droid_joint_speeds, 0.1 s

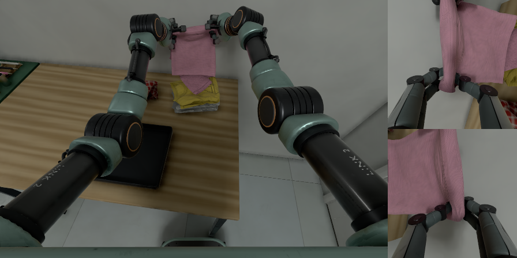R joints 69 -8 32 20 -44 -17, 881 -72 1084, 79 36 -49, 50 6 86, 0, tips 0 -6 142, 12 10 146, -12 9 146. L joints 58 -12 53 2 -53 2, 853 77 1081, 83 -23 -51, -54 -7 -84, 3, tips 0 8 142, 12 -13 146, -12 -13 146. Torso joints 706. Base. Head 0 54. Camera 129 0 1457, 58 0 -81, 0 -100 0

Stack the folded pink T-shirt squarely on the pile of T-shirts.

[-0.03, 0.00, -0.09, 0.03, 0.20, -0.07, 1.00, 0.000, 0.000, 0.000, 0.000, 0.000, 0.000, 0.000, 0.000, 0.000, -0.01, 0.00, -0.13, 0.01, 0.18, -0.02, 1.00, 0.000, 0.000, 0.000, 0.000, 0.000, 0.000, 0.000, 0.000, 0.000, 0.000, 0.000, 0.000, 0.00, 0.00, 0.00]
